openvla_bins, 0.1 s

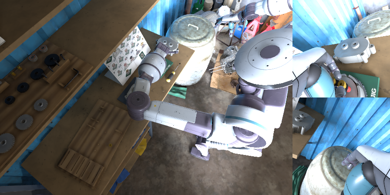R 613 -531 1368, 6 43 90, -68 -64 35, 119, tips 21 -14 152, 30 130 154, 6 130 155. L 119 -310 1348, 5 44 90, 12 89 -44, 9, tips 24 -37 133, 27 -79 135, 9 -55 93. Base. Camera 1185, -5 -43 -90

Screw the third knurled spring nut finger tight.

128 128 128 128 128 128 255 128 128 128 128 128 128 128 128 128 128 129 128 126 112 95 19 128 128 128 128 128 128 128 128 128 128 128 128
